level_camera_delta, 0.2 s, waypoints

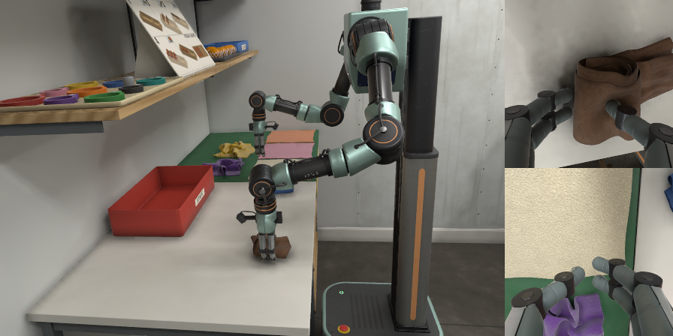R 1 526 1742, 0 100 0, -17 0 -99, 8, tips 0 -13 145, 12 12 147, -12 11 146. L 8 605 1037, 4 98 22, 18 -22 96, 37, tips 0 28 145, 12 -26 147, -12 -27 147. Base. Camera 630, -2 32 95, 100 7 0

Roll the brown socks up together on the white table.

R500500500500500500499t500499501i500500499m500500500 L500503500499500500499t500500500i500500500m500500500
